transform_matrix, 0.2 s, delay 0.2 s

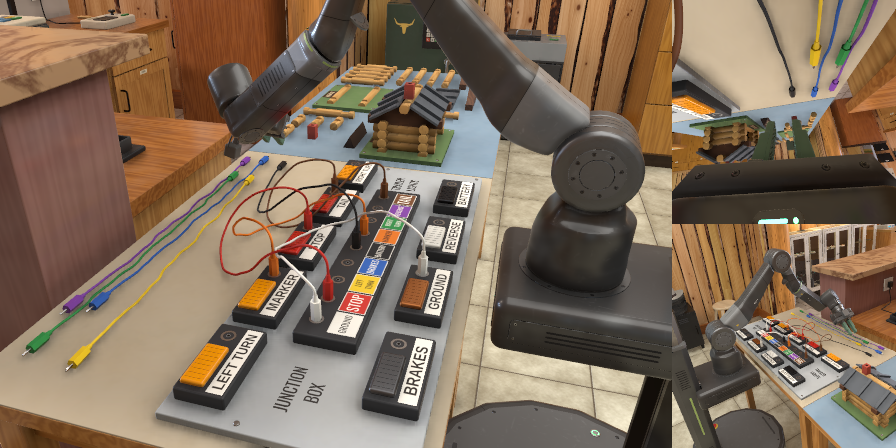R 663 -238 110, 1 -76 -65, 100 -4 6, 21. Base. Camera 181 868 532, 26 -85 -46, -95 -30 0
matrix: 0.073 0.997 0.007 0.663 0.645 -0.042 -0.763 -0.238 -0.760 0.060 -0.647 0.110; gripper: 0.021
base: 0.000 0.000 0.000

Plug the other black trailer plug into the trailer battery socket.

matrix: -0.013 1.000 0.009 0.675 0.642 0.016 -0.767 -0.262 -0.767 -0.004 -0.642 0.061
